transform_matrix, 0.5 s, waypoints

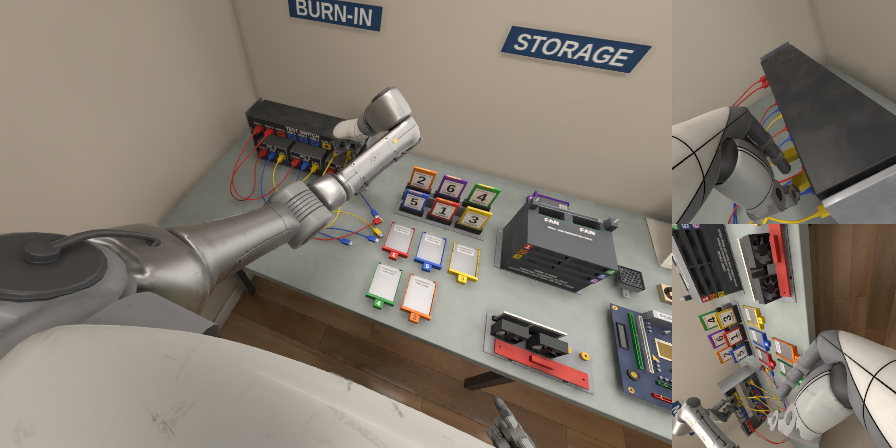R 230 -225 199, 62 71 32, 49 -4 -87, 9, tips 16 33 135, 16 68 135, 7 47 80, -11 44 71. L 753 245 172, 14 1 -99, 3 -100 -1, 7, tips 16 -35 134, 17 -67 135, 7 -49 67, -11 -47 60. Base. Head 22 55. Camera 120 26 746, 53 22 -82, 38 -93 0
right matrix: 0.611 0.487 0.624 0.230 -0.699 -0.039 0.715 -0.225 0.372 -0.873 0.316 0.199; gripper: 0.009; thumb: 0.016 0.033 0.135; index: 0.016 0.068 0.135; middle: 0.007 0.047 0.080; ring: -0.011 0.044 0.071
left matrix: 0.990 0.031 0.139 0.753 0.030 -0.999 0.012 0.245 0.139 -0.008 -0.990 0.172; gripper: 0.007; thumb: 0.016 -0.035 0.134; index: 0.017 -0.067 0.135; middle: 0.007 -0.049 0.067; ring: -0.011 -0.047 0.060
base: 0.000 0.000 0.000
head: 0.385 0.959

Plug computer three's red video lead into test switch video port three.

right matrix: 0.611 0.487 0.624 0.230 -0.698 -0.040 0.715 -0.225 0.373 -0.872 0.315 0.199; thumb: 0.015 0.032 0.134
left matrix: 0.986 -0.095 0.134 0.699 -0.094 -0.995 -0.009 0.200 0.134 -0.004 -0.991 0.186; gripper: 0.013; thumb: 0.015 -0.030 0.134; index: 0.016 -0.072 0.135; middle: 0.007 -0.047 0.078; ring: -0.011 -0.044 0.070
